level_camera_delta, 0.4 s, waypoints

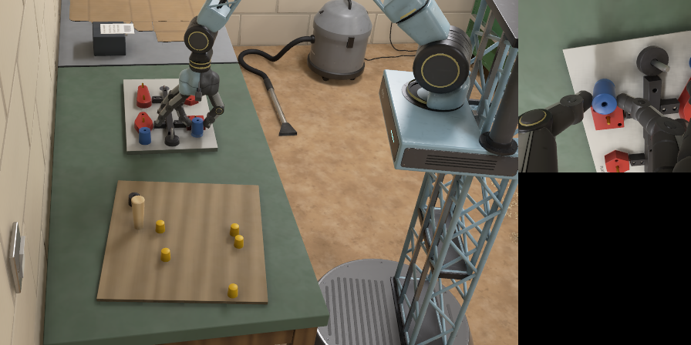R -86 1107 1672, -1 100 1, -100 -1 1, 30, tips 0 -28 176, 30 110 167, 0 25 178, -30 111 167. Base. Camera 2031, 5 61 79, 100 -9 0

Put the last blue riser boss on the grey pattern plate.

R500508500500500500486t500503499i500500500m500495499r500500500 B500500500
